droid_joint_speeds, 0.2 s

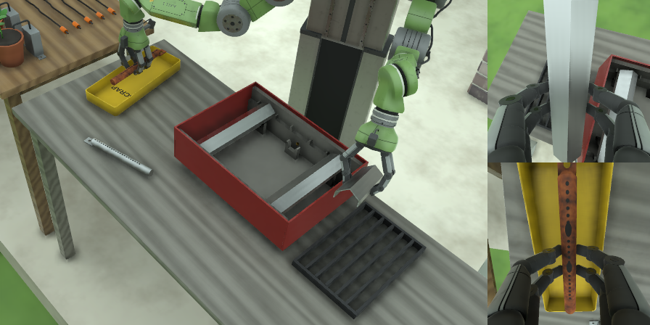R joints 78 -5 36 66 139 119 -15, 169 -599 69, 0 -1 -100, 23 97 -1, 14, tips 18 -14 146, 18 16 146, -18 15 146, -18 -14 146. L joints 0 -42 73 84 148 103 -130, 504 198 245, 50 0 -86, -11 -99 -6, 49, tips 18 32 146, 18 -33 146, -18 -33 146, -18 32 146. Torso joints 807. Base. Camera 1490 209 1263, -66 -20 -73, -37 92 8

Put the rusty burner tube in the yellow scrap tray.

[0.00, 0.04, -0.08, -0.03, 0.06, -0.11, 0.05, 1.00, 0.000, 0.000, 0.000, 0.000, 0.000, 0.000, 0.000, 0.000, 0.000, 0.000, 0.000, 0.000, 0.00, 0.00, 0.00, 0.00, 0.00, 0.00, 0.00, 0.73, 0.000, 0.000, 0.000, 0.000, 0.000, 0.000, 0.000, 0.000, 0.000, 0.000, 0.000, 0.000, 0.000, 0.000, 0.000, 0.00]
